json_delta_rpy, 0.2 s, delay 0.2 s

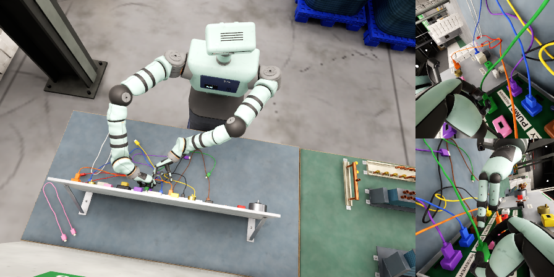R 627 -269 137, 49 4 -87, -6 100 2, 7, tips 16 25 91, 15 51 91, 5 38 53. L 580 -212 147, 94 8 -35, -8 100 0, 61, tips 13 11 103, 13 -89 104, 6 -36 62. Base. Camera 763 -21 1290, -36 0 -93, -14 99 6

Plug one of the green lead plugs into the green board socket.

{"right": {"position": {"x": 0.4, "y": 0.3, "z": 0.0}, "rotation": {"roll": 0.0, "pitch": 0.0, "yaw": -1.5}, "grip": 0.00}, "left": {"position": {"x": 5.9, "y": -0.8, "z": -1.0}}}
